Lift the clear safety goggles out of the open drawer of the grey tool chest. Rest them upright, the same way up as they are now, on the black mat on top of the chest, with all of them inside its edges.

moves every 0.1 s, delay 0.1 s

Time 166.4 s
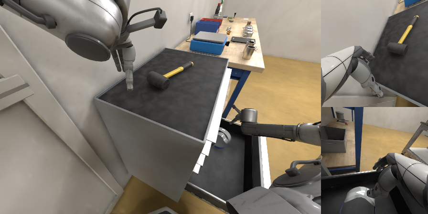C543 R634675399483594530587500549070t512508634i525594635m506594635r489595631e635578299 L475551338500600500531500405104t509510633i525388635m506387635r489387631e420462261

R500504499 L499505499
hold
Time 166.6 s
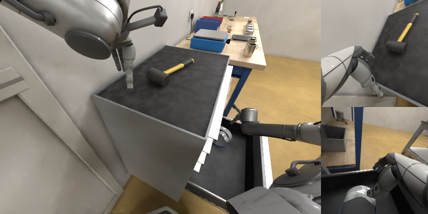C543 R634673399483594530587500549070t512508634i525594635m506594635r489595631e636577299 L475549338500600500531500405104t509510633i525388635m506387635r489387631e420462260

hold
L499501498
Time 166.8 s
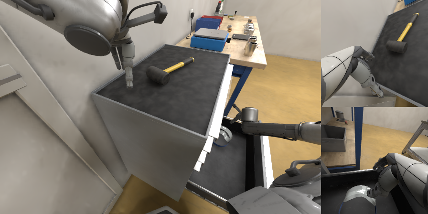C543 R635673399483594530587500549070t512508634i525594635m506594635r489595631e636577299 L475549338500600500531500405104t509510633i525388635m506387635r489387631e419462260

hold
hold
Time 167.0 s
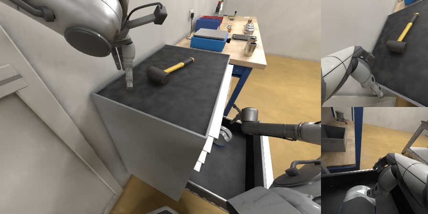C543 R635673399483594530587500549070t512508634i525594635m506594635r489595631e636577299 L475549338500600500531500405104t509510633i525388635m506387635r489387631e420462260

R499507500
R498519501500499500500
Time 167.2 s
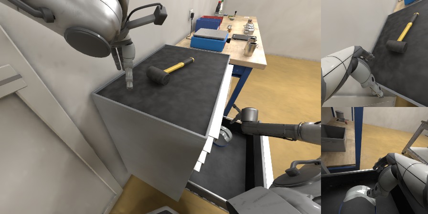C543 R635673399483594530587500549070t512508634i525594635m506594635r489595631e636577299 L475549338500600500531500405104t509510633i525388635m506387635r489387631e419462260

R497530501
R497536501500499499500
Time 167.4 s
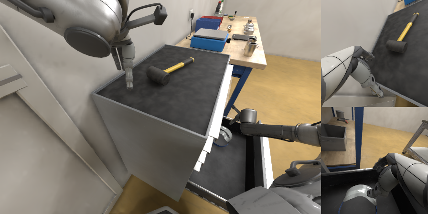C543 R634677400483594530587500549070t512508634i525594635m506594635r489595631e634581299 L475549338500600500531500405104t509510633i525388635m506387635r489387631e420462260

R497538501
R498538501e479534506
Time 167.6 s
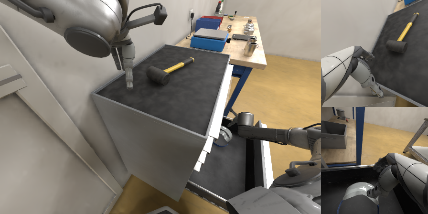C543 R634685400483594529587500550070t512508634i525594635m506594635r489595631e631588300 L475549338500600500531500405104t509510633i525388635m506387635r489387631e419462260

R499535500e478531506
R499531499
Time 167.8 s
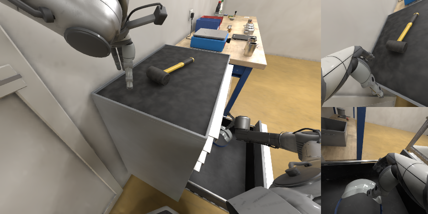C543 R633693401483594529586500550070t512508634i525594635m506594635r489595631e627595301 L475549338500600500531500405104t509510633i525388635m506387635r489387631e419462260

R499526499
R499523499
